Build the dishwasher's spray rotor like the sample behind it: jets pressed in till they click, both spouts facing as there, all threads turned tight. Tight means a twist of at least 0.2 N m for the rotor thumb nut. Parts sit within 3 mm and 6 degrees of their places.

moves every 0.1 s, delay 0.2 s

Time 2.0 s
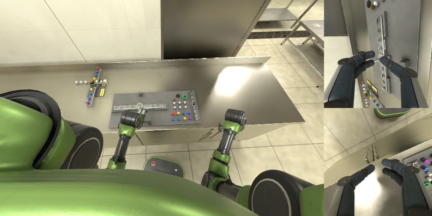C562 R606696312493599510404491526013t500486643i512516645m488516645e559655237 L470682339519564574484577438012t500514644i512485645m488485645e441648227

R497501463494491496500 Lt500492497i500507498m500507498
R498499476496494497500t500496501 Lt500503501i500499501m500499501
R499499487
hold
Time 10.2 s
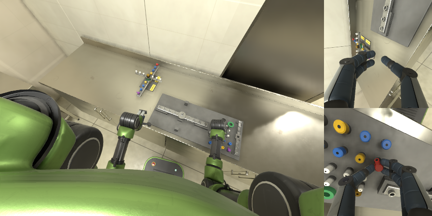C562 R597720312493600500400493497011t500485644i512514646m488514646e556655230 L470682337519564574484577438013t500516645i512486646m488486646e441647224

R489487528500521500500
R488488530499523500500t500508497i500493498m500493498
R488488531499523500500
R488489530500523500500t500507497i500494497m500494498
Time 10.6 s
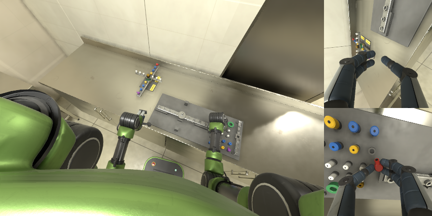C562 R595715320494600502402493517011t500485644i512513646m488514646e558655238 L470682337519564574484577438013t500516645i512486646m488486646e441647224

R489489528500521500500t500507498i500494498
R490490525500519501500t500506498i500495498
R492493520500516501500
R494496515500512501500m500495498
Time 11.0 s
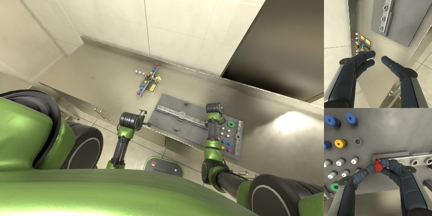C562 R591712330494600503409494542012t500485645i512514646m488514646e561653250 L470682337519564574484576438013t500516645i512486646m488486646e441647224

R496499508500507500500
hold
hold
hold
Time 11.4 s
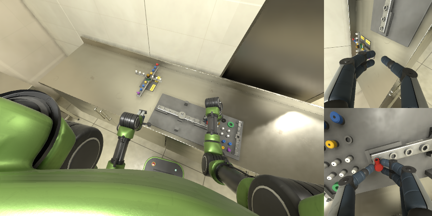C562 R589711335494600504416493553012t500485645i512514646m488514646e562652257 L470682337519564574484577438013t500516645i512486646m488486646e441647224

R500499499
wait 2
R500504500
R499508500499500501500
R499511500
R500511500t500509496i500493497m500493497
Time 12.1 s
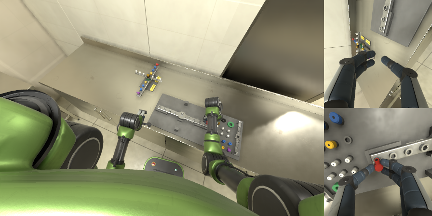C562 R589711335494600503416493554012t500485645i512514646m488514646e562652258 L470682337519564574484577438013t500516645i512486646m488486646e441647224

R500510499500499500500t500516493i500487495m500487495
R500509499t500522489i500482492m500482492
R499510499
R499511499m500482492
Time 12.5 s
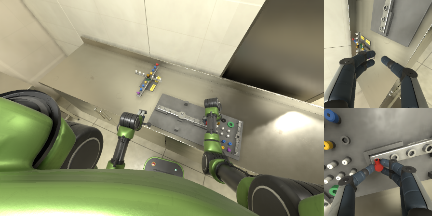C562 R589715336493600502416493554011t500485644i512513646m488514646e562651259 L470682337519564574484577438013t500516645i512486646m488486646e441647224

R500512499i500482492
R500512499
R500513499
R499514499
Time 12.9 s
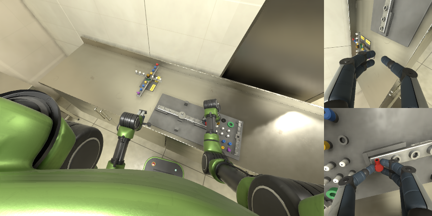C562 R589718336494600502416493553009t500486644i512513646m488513646e562651259 L470682337519564574484577438013t500516645i512486646m488486646e441647224

hold
R500512499
R500506499
R500499499t500516493i500487495m500487495
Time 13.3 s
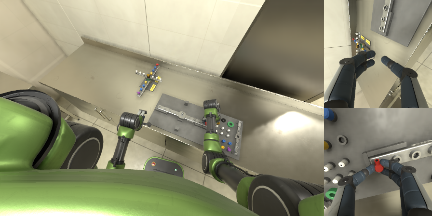C561 R589718337494600503416493553009t500486643i512512645m488512645e563651261 L470682337519564574484577438013t500516645i512486646m488486646e441647225

R500497499t500506498i500495499m500495499
R500496499t500499500i500501500m500501500
Rt500499500
hold
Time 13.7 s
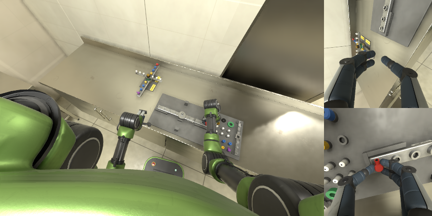C562 R589718336493600503416493553011t500485644i512513646m488513646e562651259 L470682337519564574484577438013t500516645i512486646m488486646e441647224

hold
hold
hold
Rt500502499i500498499m500498499
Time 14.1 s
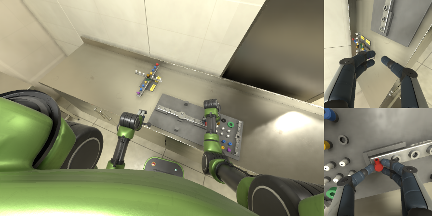C562 R589717336494600503416493553014t500483644i512515646m488515646e562651259 L470682337519564574484577438013t500516645i512486646m488486646e441647224

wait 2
R501489496500504500500t500502499
R503481493501509501500i500497499m500497499
R508480486504519501500t500502499
R513488479508528501500t500501500i500501500m500500499
R518496471511538501500t500498502i500504501m500504501
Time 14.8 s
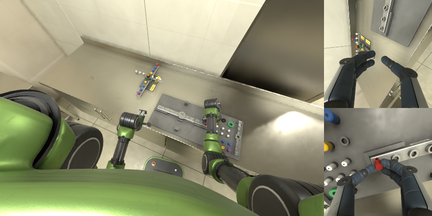C562 R589716335494600503417493555013t500485643i512514645m488515646e562651258 L470682337519564574484577438013t500516645i512486646m488486646e441647224

R521500466514545502500t500496502i500505501
R523502463515549503500t500496502i500504501m500504502
R523503463516550504500t500497501
R523504463514550506500t500498501
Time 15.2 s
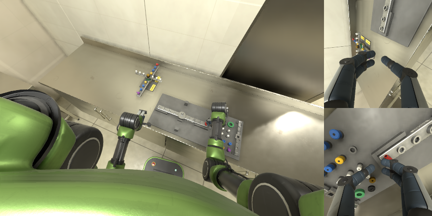C562 R593712329495599514439486578013t500485644i512515645m488515645e562653250 L470682337519564574484577438013t500516645i512486646m488486646e441647224

R523504463513550507500m500501500
R523504464511550508500
R523504464509550508500
R523504464506550509500
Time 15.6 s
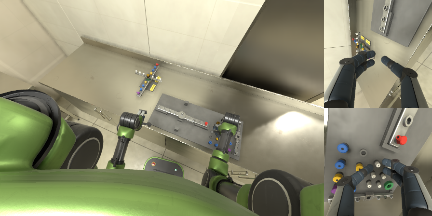C562 R602713316505594533499467594020t500481645i512518646m488518647e559655238 L470682337519564574484577438013t500516645i512486646m488486646e441647224

R523504464504550510500
R523504465503550510500i500501501
R523504466502550510500
R522503468500548509500
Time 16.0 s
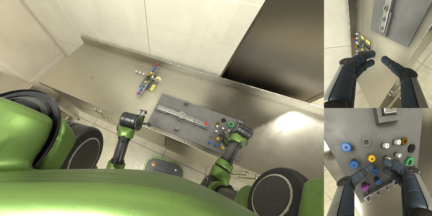C562 R610714304516592536553462576020t500481645i512518646m488518646e556655232 L470682337519564574484577438013t500516645i512486646m488486646e441647224

R520503470499544508500
R517503474498538507500
R514503478498532505500
R511505484497525505500
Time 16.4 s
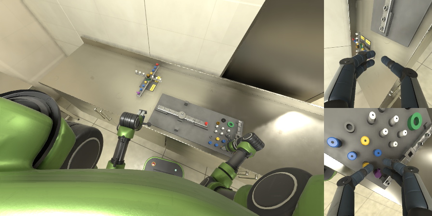C562 R617716295522594527586468540021t500481645i512519647m488518646e554655231 L470682337519564574484577438013t500516645i512486646m488486646e441647224

R508507489497517504500
R505507494497510503500
hold
hold
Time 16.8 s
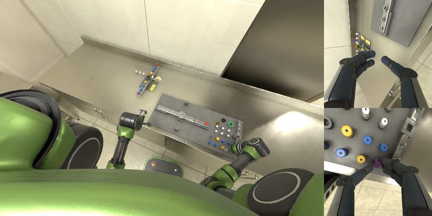C562 R622718287523596515597475505021t500481645i512519647m488518646e554655232 L470682337519564574484577438013t500516645i512486646m488486646e441647224

hold
R499499499
hold
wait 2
R499506499
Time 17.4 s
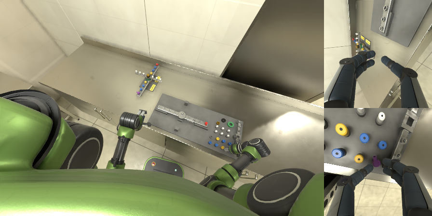C562 R623719287523596513597477502021t500481645i512519647m488518646e555655233 L470682337519564574484577438013t500516645i512486646m488486646e441647224

R499512499
R499516499
R499515499t500504500i500495500m500496500
R499512499501500499500t500503499i500497499m500498500
R499509499t500507498i500494498m500495499
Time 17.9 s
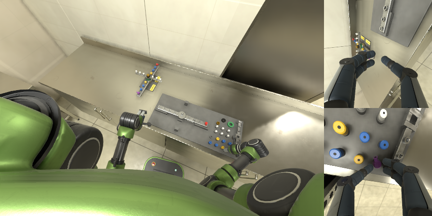C562 R623722286523597513597477502021t500481645i512519647m488518646e555655233 L470682337519564574484577438013t500516645i512486646m488486646e441647224

Rt500501500i500498500m500499500
Rt500504499i500495499m500497499
Rt500508498i500492498m500494498
R500500499t500511496i500489496m500491497
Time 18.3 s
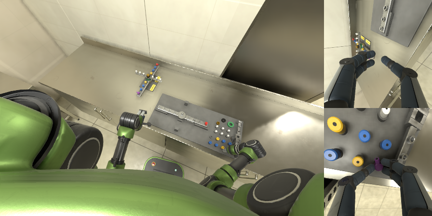C562 R623725286524596514597476502014t500485645i512515646m488515646e555655232 L470682337519564574484577438013t500516645i512486646m488486646e441647224

R500494499t500509496m500493497
R499486500t500508497m500493498
R493480504t500506498i500492498m500496499
R485479509500502500500t500504498i500494498m500497499
R472483519500504500500
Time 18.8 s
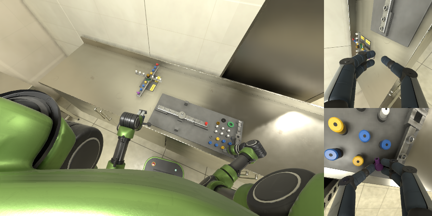C562 R623724286524596514597476502012t500486644i512515646m488514646e555655232 L470682337519564574484577438013t500516645i512486646m488486646e441647224

R459488528500506500500t500504499m500498499
R445492537500507500500
R436493543500508501500t500506498i500493498m500497499
R431492548501509501500t500507498m500496499
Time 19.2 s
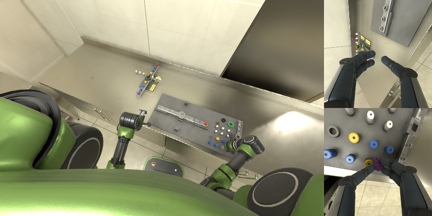C562 R615718292524596512597476498013t500485645i512515646m488514646e552655230 L470682337519564574484577438013t500516645i512486646m488486646e441647224

R428492549501510501500t500508497i500492498
R427492550501510501500i500492497
R426492550501510501500t500507497
R427491551501510501500t500506498i500493498
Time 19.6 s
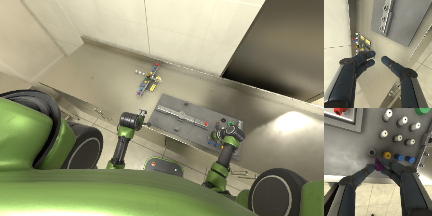C562 R594715307526596509596475489012t500485645i512515647m488514646e552654226 L470682337519564574484577438013t500516645i512486646m488486646e441647224

R426492551501510501500m500497499
R427491551501510501500
R426491551501509501500t500505498
R427491551501510501500i500494497
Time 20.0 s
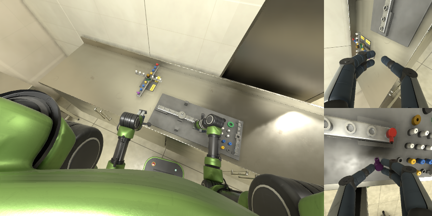C562 R570713323527596506594475477012t500485645i512515647m488514646e557655231 L470682337519564574484577438013t500516645i512486646m488486646e441647224

R426491551501510501500m500498499
R426493551501510501500
R426494551502510501500t500506498m500497499
R427497551501510501500t500507498i500492498m500496499
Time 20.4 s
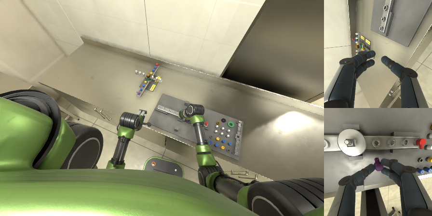C562 R546710340527596503591475467012t500485645i512515646m488514646e556654247 L470682337519564574484577438013t500516645i512486646m488486646e441647224

R428499550501510501500t500508497i500492497m500495498
R431501548501509501500
R436501544501508501500t500507497
R445501538501507501500m500496499
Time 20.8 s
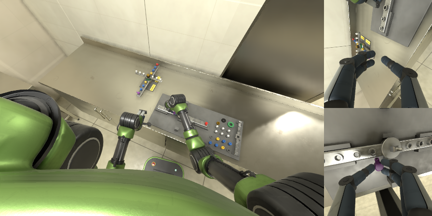C562 R522709357527596500587475456012t500485645i512515646m488514646e547648267 L470682337519564574484576438013t500516645i512486646m488486646e441647224

R455500532501506501500
R466501524501505500500
R476502517
R486502509501502501500
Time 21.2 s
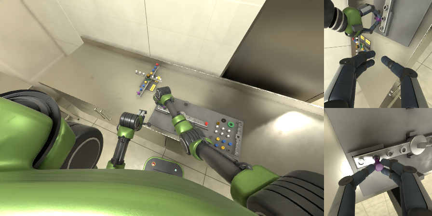C562 R504710369527596498583475450012t500485645i512515646m488514646e536637284 L470682336519564574484576438013t500516645i512486646m488486646e441647223

hold
Rt500506498i500493498m500497499
Rt500504499i500494498m500498499
R501499499501500500500
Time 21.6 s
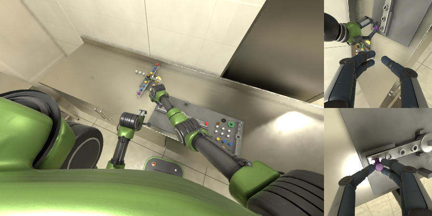C562 R496711375527596497581476446012t500485644i512515646m488514646e531630291 L470682336519564574484577438013t500516645i512486646m488486646e441647223

hold
hold
hold
hold
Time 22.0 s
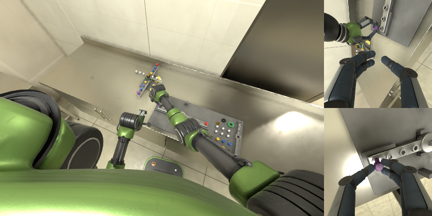C562 R496711375527596498581477446013t500485645i512515646m488514646e530630291 L470682336519564574484577438013t500516645i512486646m488486646e441647223

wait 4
R500502499502501501500
R501505498504501501500
R501508498504501501500
R501510498t500507498i500493498
R501510498502500500500t500512495i500489496m500493498
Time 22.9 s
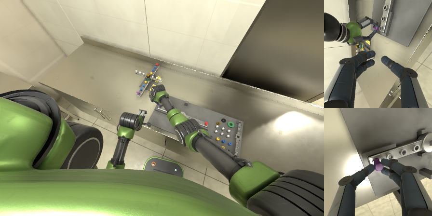C562 R496712375526596499581477445013t500485645i512515646m488514646e531631290 L470682336519564574484577438013t500516645i512486646m488486646e441647223

R500509499t500516493i500485494m500489496
R500510499
R500510499i500484494
R501512498
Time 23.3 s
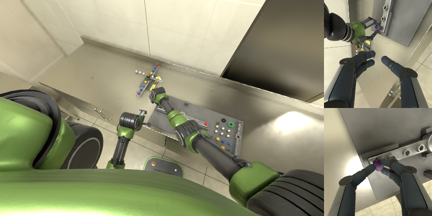C562 R496715375526597502580479444011t500486645i512515646m488514646e531631290 L470682336519564574484577438013t500516645i512486646m488486646e441647224

R501512498
R502513498t500517492i500482492m500487495
R502514498t500518491i500480491m500485494
Rt500520490m500482493
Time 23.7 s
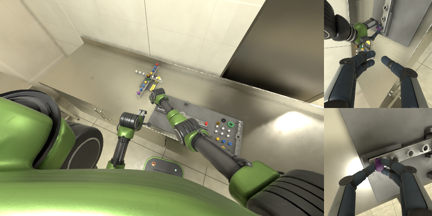C562 R495718376526597503580480444010t500487644i512515646m488513646e530629292 L470682337519564574484577438013t500516645i512486646m488486646e441647224

R502511497i500479492
R503504497m500482493
R503498497t500514494i500484494m500486495
R503496497t500505498i500494498m500495498
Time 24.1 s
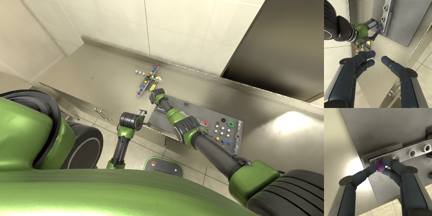C561 R495719377526596503580480444009t500489642i512516646m488514645e529628294 L470682337519564574484577438013t500516645i512486646m488486646e441647225

R502495497t500500499i500501500m500501500
Rt500500499i500502500m500502500
Ri500501500
hold
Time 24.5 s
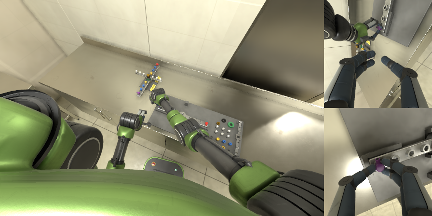C562 R496718375526597502580480444012t500487643i512517646m488515646e530630290 L470682336519564574484576437013t500516645i512486646m488486646e441647223

hold
hold
Rt500503499
hold
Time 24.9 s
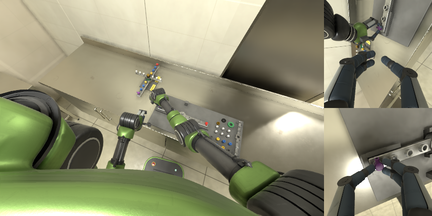C562 R496717375526597502580480444015t500485643i512518647m488516646e530631290 L470682336519564574484577438013t500516645i512486646m488486646e441647223

Rt500504499
hold
Rm500499500
Rt500504498
hold
R503493498500501501500t500503498i500501500m500501500
R506483496
R516478488500503501500
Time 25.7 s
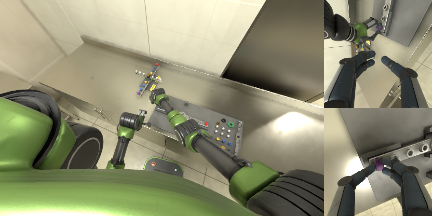C562 R496717375526597502580480444014t500486643i512518647m488516646e531631290 L470682336519564574484577438013t500516645i512486646m488486646e441647223

R530481476500506502500
R545490464499509503500t500496502i500501500m500502500
R558497455499512503500t500493504
R565502449499514504500t500492504m500502501
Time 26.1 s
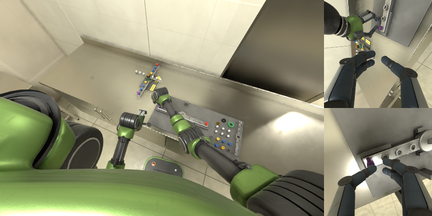C562 R501711371524597501578481441012t500489641i512519647m488517646e535637284 L470682336519564574484577438013t500516645i512486646m488486646e441647223

R570504446499515504500m500502501
R571505445499515504500t500497501
R572505444499515504500t500498500
R571505444499515504500
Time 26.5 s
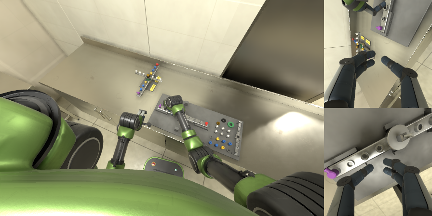C562 R522712355519598497569484430022t500481645i512520647m488519647e547649264 L470682337519564574484577438013t500516645i512486646m488486646e441647224

R571505444500515504500
R571505445500515503500
R571505445500515503500
R570505445500514503500
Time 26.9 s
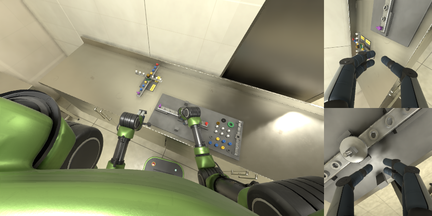C562 R545714337513599494557488419023t500479645i512520647m488520647e556655242 L470682337519564574484577438013t500516645i512486646m488486646e441647224

R570505445500514504500
R567505447501514503500
R563505450501514503500
R555505456501512502500
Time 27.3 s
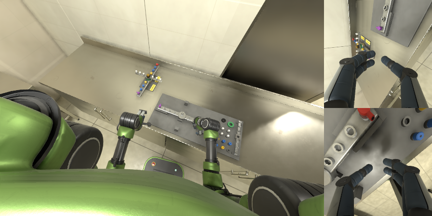C562 R569715319507600493543491410023t500479645i512520647m488520647e556654224 L470682337519564574484577438013t500516645i512486646m488486646e441647224

R547504463500510502500
R537505471500507501500
R526508480500505501500
R516509488500503500500
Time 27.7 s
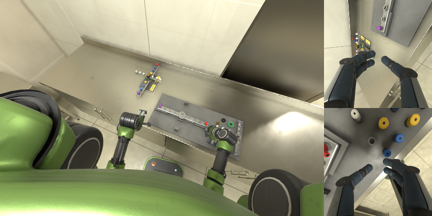C562 R587717305502600494531493405024t500479645i512520647m488520647e548653217 L470682337519564574484577438013t500516645i512486646m488486646e441647224

hold
hold
hold
hold
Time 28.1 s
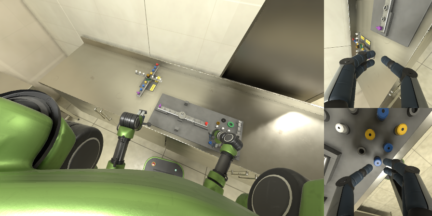C562 R592719301501600494528494404024t500479645i512520647m488520647e546653218 L470682337519564574484577438013t500516645i512486646m488486646e441647224

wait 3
R500505500
R500510500
R500514501
R499515500t500504500i500496500m500496500
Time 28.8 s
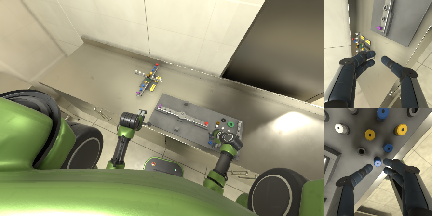C562 R592720301502600494528493404024t500479645i512520647m488520647e546653218 L470682337519564574484577438013t500516645i512486646m488486646e441647224

R499512500i500495500m500495500
R500509500t500504500i500495500m500495500
R500504500i500498499m500498499
Rt500506498i500495498m500495498
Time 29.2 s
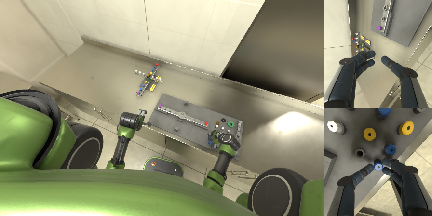C562 R592724301502600493528493404017t500482645i512516647m488516647e546653219 L470682337519564574484577438013t500516645i512486646m488486646e441647224

Rt500510496i500493497m500492497
R500499499t500507497i500495498m500494498
R500492499i500495499
R499484500t500506498i500494498m500494498
